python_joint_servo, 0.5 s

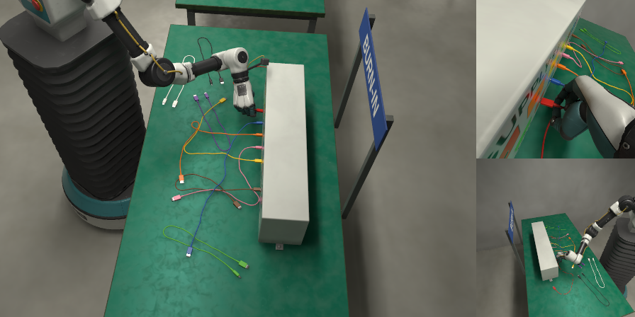R joints 2 34 71 -4 -92 146, 287 -615 36, 19 -29 -94, -82 -57 0, 0, tips 16 42 106, 19 50 108, 7 45 63, -10 43 56, -22 42 51. Torso joints 439. Base. Camera -666 -1230 1344, 47 33 -82, 62 -79 3
arm.servo_j([0.029, 0.586, 1.235, -0.069, -1.605, 2.546])
arm.gripper.move(0.000)
arm.move_thumb(0.016, 0.042, 0.106)
arm.move_index(0.019, 0.050, 0.108)
arm.move_middle(0.007, 0.045, 0.063)
arm.move_ring(-0.010, 0.043, 0.056)
arm.move_little(-0.022, 0.042, 0.051)
torso.move(0.439)
base.move(0.000, 0.000, 0.000)

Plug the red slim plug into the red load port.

arm.servo_j([0.052, 0.594, 1.209, -0.033, -1.617, 2.504])
arm.move_thumb(0.018, 0.034, 0.107)
arm.move_index(0.018, 0.060, 0.107)
arm.move_middle(0.006, 0.044, 0.071)
arm.move_ring(-0.010, 0.041, 0.063)
arm.move_little(-0.021, 0.039, 0.057)
